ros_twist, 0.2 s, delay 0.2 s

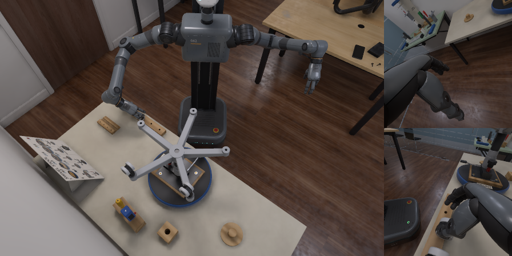R 359 -404 140, -38 28 -88, 59 81 0, 53, tips 17 12 124, 27 81 125, 6 81 125, -16 81 121. L 241 607 324, -1 1 -100, -100 0 1, 96, tips 17 11 122, 29 -103 124, 6 -105 125, -13 -41 67. Base. Camera 1343 16 1516, -53 -4 -84, -7 100 -1

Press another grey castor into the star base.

right_twist: {linear: {x: -0.002, y: -0.002, z: -0.009}, angular: {x: 0.00, y: 0.00, z: 0.00}}
right_gripper: {position: 0.052}
right_thumb: {thumb_x: 0.000, thumb_y: 0.000, thumb_z: 0.000}
right_index: {index_x: 0.000, index_y: 0.000, index_z: 0.000}
right_middle: {middle_x: 0.000, middle_y: 0.000, middle_z: 0.000}
right_ring: {ring_x: 0.000, ring_y: 0.000, ring_z: 0.000}
left_twist: {linear: {x: 0.000, y: 0.000, z: 0.000}, angular: {x: 0.00, y: 0.00, z: 0.00}}
left_gripper: {position: 0.096}
left_thumb: {thumb_x: 0.000, thumb_y: 0.000, thumb_z: 0.000}
left_index: {index_x: 0.000, index_y: 0.000, index_z: 0.000}
left_middle: {middle_x: 0.000, middle_y: 0.000, middle_z: 0.000}
left_ring: {ring_x: 0.000, ring_y: 0.000, ring_z: 0.000}
cmd_vel: {linear: {x: 0.000, y: 0.000}, angular: {z: 0.00}}
